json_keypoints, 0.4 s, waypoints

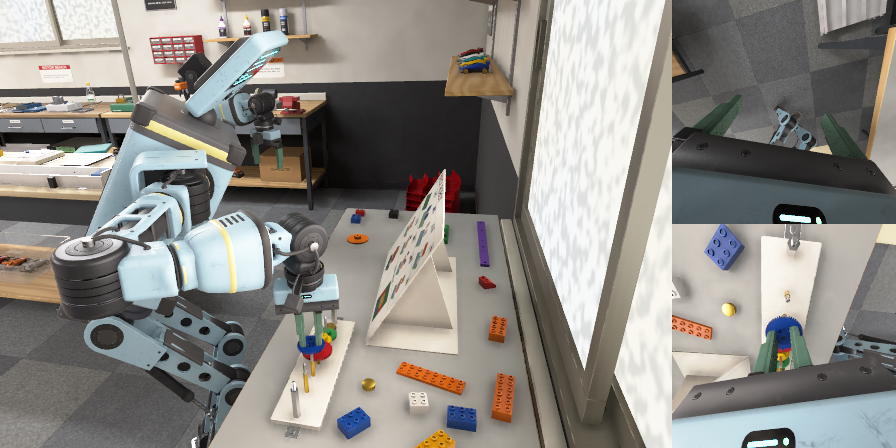R 267 -513 101, 0 0 -100, -98 20 0, 18. L 332 400 182, 0 0 -100, 55 -83 0, 110. Base. Camera 145 -1200 638, 23 88 -41, 96 -28 -5
{"right": {"points": [266.1, -513.6, 220.8, 285.5, -517.2, 100.9, 247.9, -509.7, 100.7]}, "left": {"points": [331.2, 399.8, 302.3, 367.8, 345.8, 182.4, 295.7, 454.0, 182.1]}, "base": [0.0, 0.0, 0.000]}

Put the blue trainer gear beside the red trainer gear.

{"right": {"points": [266.2, -513.6, 212.7, 281.0, -516.3, 92.8, 252.5, -510.6, 92.7]}, "left": {"points": [331.3, 399.1, 302.3, 367.9, 345.9, 182.0, 295.5, 453.9, 182.5]}, "base": [0.2, 0.1, 0.001]}
